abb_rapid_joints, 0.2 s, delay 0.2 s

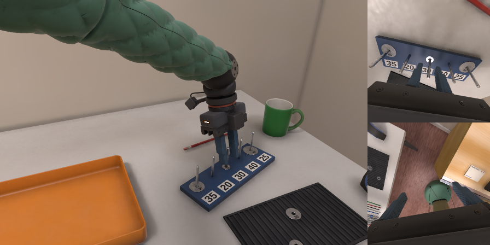R joints 107 27 -84 109 -71 98 -96, 641 38 303, 0 0 -100, 0 -100 0, 110. L joints -50 127 23 84 136 -65 75, 795 571 51, -8 -25 -97, 95 -31 0, 30. Torso joints 532. Camera 283 407 441, 76 43 -49, 49 -87 0
T_ROB_R: MoveAbsJ [107.3,26.7,-83.5,108.8,-71.0,98.1,-95.6], vmax, fine, tool0;
T_ROB_R: g_MoveTo 110.0;
T_ROB_L: MoveAbsJ [-49.8,127.1,23.2,84.1,135.7,-65.4,74.8], vmax, fine, tool0;
T_ROB_L: g_MoveTo 30.0;
Set_torso [531.9];

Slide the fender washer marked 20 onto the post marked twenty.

T_ROB_R: MoveAbsJ [107.3,26.7,-83.5,108.9,-71.0,98.0,-95.5], vmax, fine, tool0;
T_ROB_L: MoveAbsJ [-51.5,127.5,22.5,84.1,136.1,-63.2,74.1], vmax, fine, tool0;
Set_torso [532.8];
